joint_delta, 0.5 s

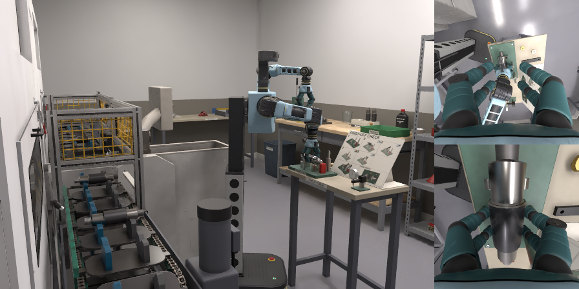R joints 79 -14 -106 69 -96 74 -122, 379 149 40, 0 0 -100, 89 46 0, 43, tips 19 -29 130, 19 30 131, -19 30 131, -19 -29 131. L joints 6 132 16 119 -43 87 50, 351 291 378, 0 0 -100, 95 31 0, 40, tips 19 28 131, 19 -28 131, -19 -28 131, -19 28 131. Torso joints 811. Base. Camera -54 -2251 568, -7 98 -18, 100 7 -1

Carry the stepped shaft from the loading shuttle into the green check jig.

R487496489490492487498485t500529489i500456478m500456479r500542479 L502499499503500500501501t500500500i500500500m500500500r500500500 B500500500
